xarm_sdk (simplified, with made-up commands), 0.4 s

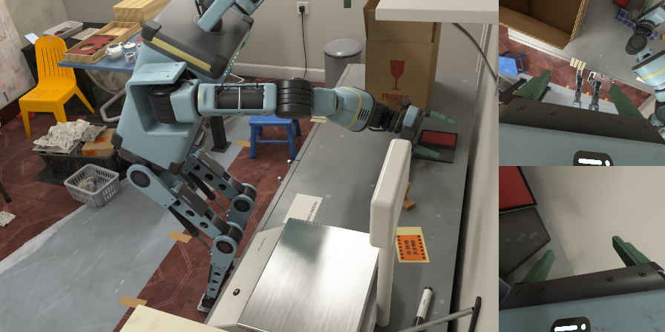R 795 -76 90, 94 -19 -27, 26 -6 96, 109. L 510 181 420, 0 0 -100, 0 -100 0, 110. Base. Camera 636 -1317 921, -26 76 -59, 96 24 -12
right.set_servo_cartesian([795.0, -75.8, 90.5, 105.5, -0.2, 78.5])
right.set_gripper_position(842)
left.set_servo_cartesian([510.5, 180.8, 419.6, -180.0, -0.1, 0.0])
left.set_gripper_position(850)
base.move(0.0, 0.0, 0.0)

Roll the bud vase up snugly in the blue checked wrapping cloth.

right.set_servo_cartesian([798.3, -76.9, 108.9, 105.4, -0.2, 78.6])
right.set_gripper_position(850)
left.set_servo_cartesian([510.9, 180.8, 419.5, -180.0, -0.1, 0.0])
base.move(0.0, 0.1, 0.0)
